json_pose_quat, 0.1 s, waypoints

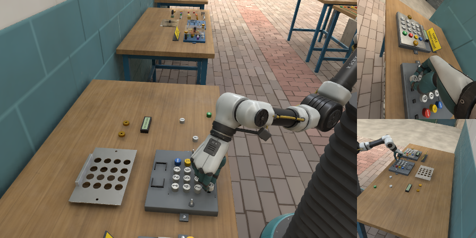R 618 -138 55, 0 0 -100, 90 44 0, 8, tips 15 30 124, 16 61 125, 7 45 63, -10 42 56, -22 42 51. Base. Camera 914 244 608, -37 -73 -58, -90 44 2
{"arm": {"position": [0.618, -0.138, 0.055], "rotation": [0.001, -0.530, -0.848, 0.000], "gripper": 0.008, "thumb": [0.015, 0.030, 0.124], "index": [0.016, 0.061, 0.125], "middle": [0.007, 0.045, 0.063], "ring": [-0.010, 0.042, 0.056], "little": [-0.022, 0.042, 0.051]}, "base": [0.000, 0.000, 0.000]}

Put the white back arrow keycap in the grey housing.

{"arm": {"position": [0.620, -0.138, 0.046], "rotation": [-0.002, -0.534, -0.846, 0.001], "gripper": 0.000, "thumb": [0.016, 0.039, 0.121], "index": [0.017, 0.050, 0.122], "ring": [-0.011, 0.042, 0.056], "little": [-0.021, 0.040, 0.052]}}
